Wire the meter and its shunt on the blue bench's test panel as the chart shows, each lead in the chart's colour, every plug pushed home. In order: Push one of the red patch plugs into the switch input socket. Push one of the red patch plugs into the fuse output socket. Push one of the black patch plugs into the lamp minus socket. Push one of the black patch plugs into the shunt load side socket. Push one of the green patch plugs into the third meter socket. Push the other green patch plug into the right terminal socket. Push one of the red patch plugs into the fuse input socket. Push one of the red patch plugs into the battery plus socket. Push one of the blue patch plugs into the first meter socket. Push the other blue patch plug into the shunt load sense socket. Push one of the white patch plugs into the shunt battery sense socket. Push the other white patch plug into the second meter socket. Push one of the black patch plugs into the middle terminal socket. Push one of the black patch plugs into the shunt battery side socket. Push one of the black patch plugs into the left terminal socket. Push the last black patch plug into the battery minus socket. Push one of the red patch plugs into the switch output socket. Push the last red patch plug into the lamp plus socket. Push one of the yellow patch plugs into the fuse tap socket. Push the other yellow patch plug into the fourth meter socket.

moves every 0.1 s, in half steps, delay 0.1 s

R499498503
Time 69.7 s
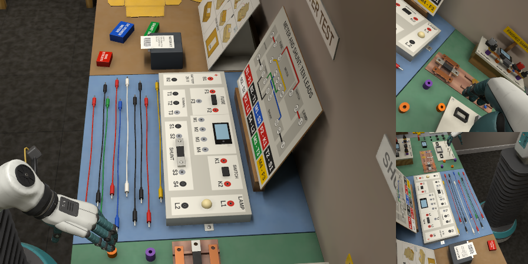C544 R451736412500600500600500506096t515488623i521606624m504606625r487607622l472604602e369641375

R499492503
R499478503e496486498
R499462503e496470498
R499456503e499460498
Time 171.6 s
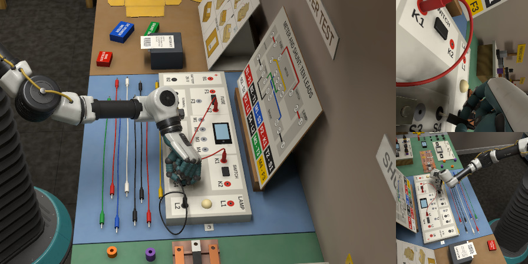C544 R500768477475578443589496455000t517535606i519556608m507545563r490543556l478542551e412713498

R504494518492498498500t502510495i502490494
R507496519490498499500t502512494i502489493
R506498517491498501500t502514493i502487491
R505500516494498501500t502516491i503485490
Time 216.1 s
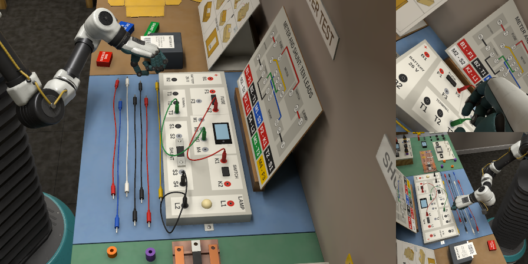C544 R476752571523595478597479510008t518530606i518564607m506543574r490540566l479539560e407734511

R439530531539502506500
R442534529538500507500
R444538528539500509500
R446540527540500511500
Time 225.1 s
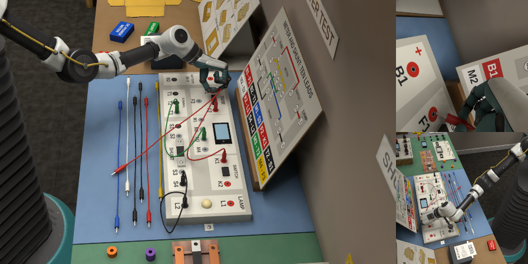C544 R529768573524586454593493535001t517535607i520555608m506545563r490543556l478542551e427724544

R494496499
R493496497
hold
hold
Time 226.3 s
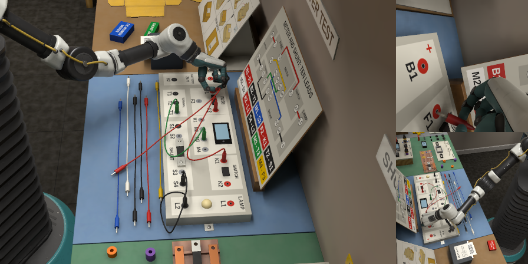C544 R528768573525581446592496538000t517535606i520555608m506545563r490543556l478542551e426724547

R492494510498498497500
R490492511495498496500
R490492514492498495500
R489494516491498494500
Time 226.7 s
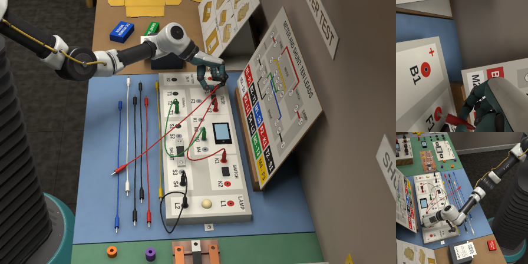C544 R528768575528578445592495539001t517535606i520555609m506545563r490543556l478542551e425724548

R487496517493498493500t502511495i502489493
R489498516494498494500t502513493i502487491
R491498515494498494500t503515492i504486490
R493500511495498496500t503516491i504484489
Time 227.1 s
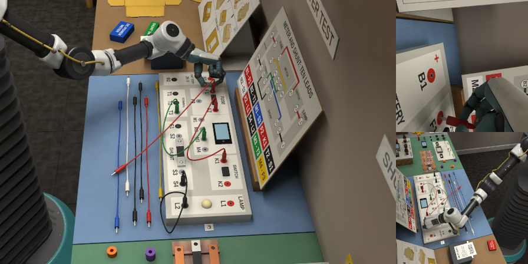C544 R526767578532574441591493541001t517535606i518555609m506545563r490543556l478542551e423725551

Rt503518489i504483487
R497500502t503519489i504482486
hold
hold
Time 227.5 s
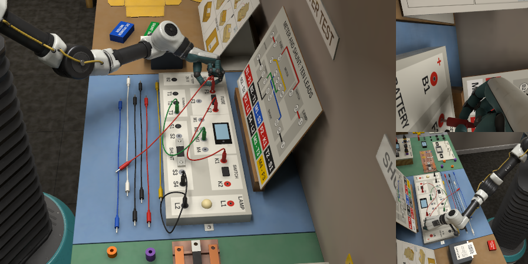C544 R526767579533573440591493541001t517535606i519556609m506545563r490543556l478542551e422726552

hold
hold
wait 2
R496502500495500496500t504522486i505479483
R494504501493500493500t504528480i506474477
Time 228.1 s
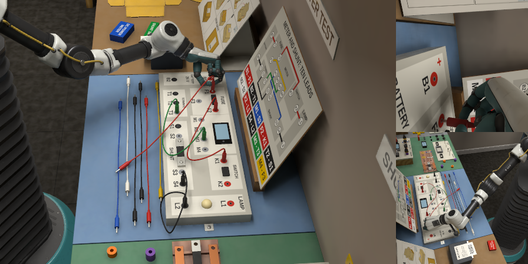C544 R526767579533573440591493541001t517535606i519556609m506545563r490543556l478542551e422726552

R492506503496500490500t505528479i507474476
R494508501501500490500t505529479i507473476
R496510500504496491500i507473475
R494512499505492490500
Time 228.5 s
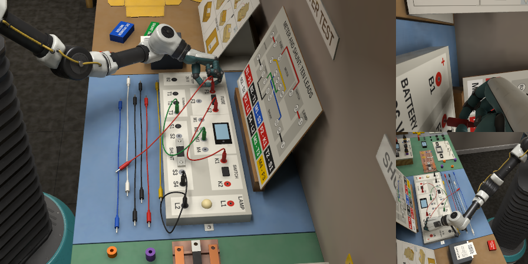C544 R525768579538569438590488542000t516536606i518556609m506545563r490543556l478542551e421727553

R493516497505480492500t506529478
R494520499504470495500
R496522498503464498500
R498524497503464501500
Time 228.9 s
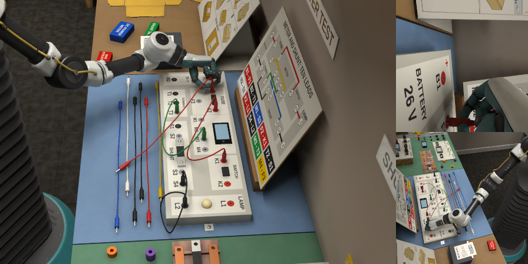C544 R525770580550568447582482554000t514537605i518558610m506545563r490543556l478542551e419730546

R498520497501466502500
R497518499500470500500
R497518499498480501500
Rt508526481i508469474
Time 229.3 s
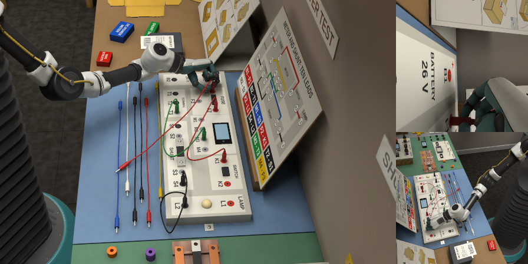C544 R525771579561568459569481570000t514539604i518559610m506545563r490543556l478542551e418731535

hold
hold
R498508501t507523484i507471477m500499501r500499501l501499501
R497500499t505512494i504483488m500499505r500498503
R494496501t504497502i501498496m500500506r500499505l501497505
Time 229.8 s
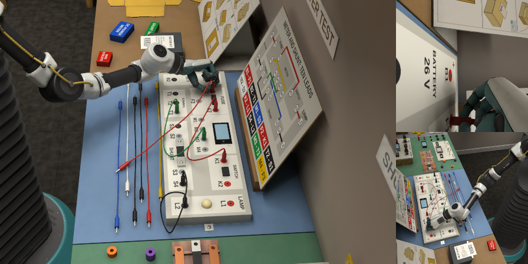C544 R525771579561568460567481572000t514539604i518559610m506545563r490543556l478542551e418731533

R490494506t503492502i500505498m500499508r500498506l501498508
R481482514t503492502i500506498m500499507r500499505
R474464519r500499504
R474444519t500498500i499502500r500500503
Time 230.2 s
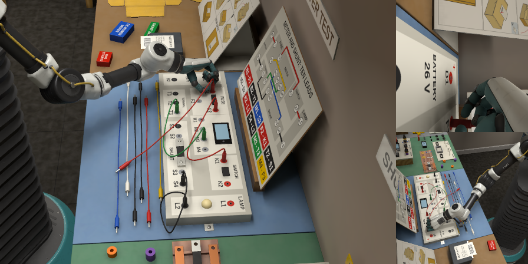C544 R524770581561569460567482572006t518532606i518562607m506544572r490541562l479539558e417732532

R479434515501500502500m500500501
R493438497499496510500i500499501r500500502
R504452481497490521500
R506464472494484528500i500499500
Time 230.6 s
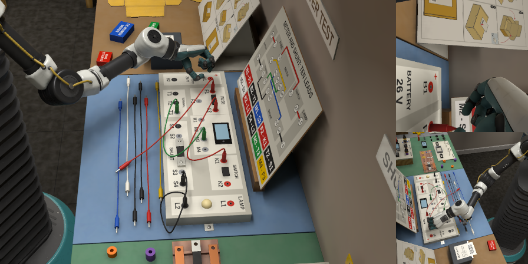C544 R521759583560570461567483572009t518530606i518564608m506543574r490541565l479539559e418731530

R500470477493480530500
R492474479491478531500
R487476482492478533500
R481480481492478533500
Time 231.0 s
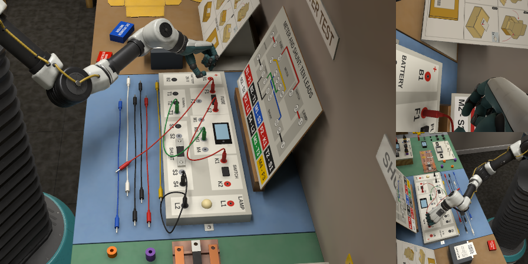C544 R521754578550579464559500581008t518530606i518563608m506543574r490540566l479539559e426723521

R480482479492478533500
R480484475492476533500
R478486472492478533500
R473488468492478533500
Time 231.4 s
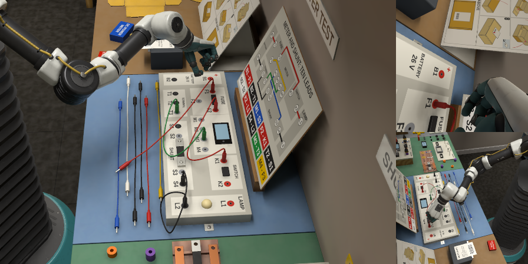C544 R517752574537586466544516588008t518530606i518563608m506543574r490540566l479539559e433712514

R472488466493480535500
R473488460493480535500
R472490459496480535500
R470492455498480534500
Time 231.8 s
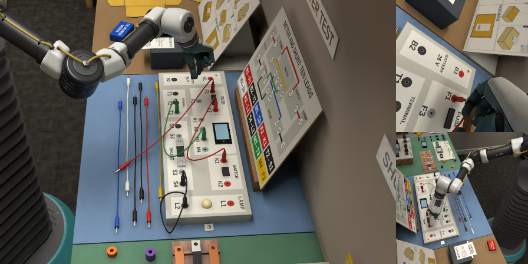C544 R512750567522591465526529592008t518530606i518563608m506543574r490540566l479539559e438701508

R470494455501480535500
R468496452501480535500
R467498450503478536500
R463500448504478533500
